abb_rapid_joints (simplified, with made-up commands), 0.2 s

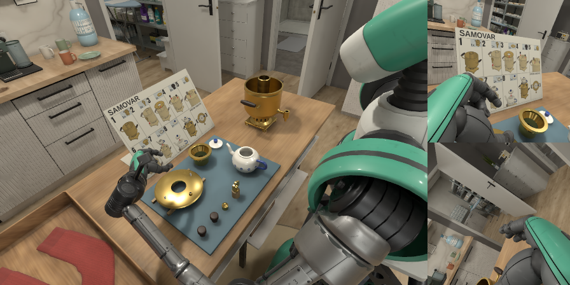R joints 6 -1 95 144 79 -86 60, 235 -497 327, 94 35 2, 35 -93 -12, 96, tips 15 -12 123, 21 106 124, 4 106 125, -13 107 122, -28 104 102. L joints 29 42 -5 92 98 -65 4, 549 215 196, -7 -81 -58, -95 22 -20, 25, tips 15 -19 124, 15 -74 125, 6 -44 73, -10 -40 66, -21 -39 59. Torso joints 265. Base. Camera 95 520 699, 48 -59 -65, -80 -59 -6
T_ROB_R: MoveAbsJ [6.1,-0.8,95.5,143.7,79.4,-86.4,59.6], v10, fine, tool0;
T_ROB_R: g_MoveTo 96.0;
T_ROB_R: Set_thumb [14.9,-12.0,123.1];
T_ROB_R: Set_index [21.1,105.6,124.2];
T_ROB_R: Set_middle [3.9,106.3,125.3];
T_ROB_R: Set_ring [-12.6,106.7,121.6];
T_ROB_R: Set_little [-28.2,104.4,102.2];
T_ROB_L: MoveAbsJ [29.0,41.8,-5.4,91.6,97.9,-64.6,3.6], v10, fine, tool0;
T_ROB_L: g_MoveTo 24.7;
T_ROB_L: Set_thumb [15.1,-19.2,124.0];
T_ROB_L: Set_index [15.4,-74.1,125.2];
T_ROB_L: Set_middle [6.2,-43.7,73.4];
T_ROB_L: Set_ring [-9.8,-40.2,65.7];
T_ROB_L: Set_little [-21.5,-39.1,59.2];
Set_torso [265.2];
Set_base [0.0,0.0,0.0];

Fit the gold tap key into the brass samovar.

T_ROB_L: MoveAbsJ [38.3,42.0,-11.9,80.6,94.7,-71.3,-3.5], v300, fine, tool0;
T_ROB_L: g_MoveTo 31.5;
T_ROB_L: Set_thumb [14.7,-14.7,123.9];
T_ROB_L: Set_index [15.3,-78.8,125.4];
T_ROB_L: Set_middle [6.2,-43.7,74.0];
T_ROB_L: Set_ring [-9.9,-40.2,65.4];
T_ROB_L: Set_little [-20.9,-39.2,59.0];
